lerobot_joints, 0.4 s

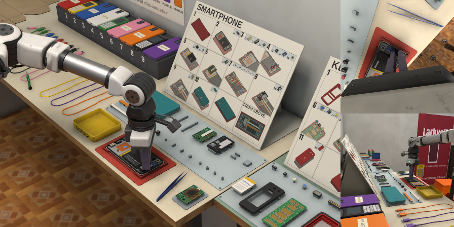R joints -36 95 101 116 90 77 162, 649 -159 26, 0 -1 -100, -88 -47 0, 8. Torso joints 619. Camera -232 -897 949, 67 49 -56, 57 -82 -5
{"j1.pos": -36.2, "j2.pos": 95.3, "j3.pos": 100.7, "j4.pos": 116.3, "j5.pos": 90.0, "j6.pos": 77.4, "j7.pos": 162.1, "grip.pos": 7, "t1.pos": 618.9}

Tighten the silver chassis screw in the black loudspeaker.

{"j1.pos": -36.9, "j2.pos": 95.9, "j3.pos": 100.7, "j4.pos": 117.1, "j5.pos": 89.5, "j6.pos": 77.3, "j7.pos": 125.6, "grip.pos": 8, "t1.pos": 619.0}
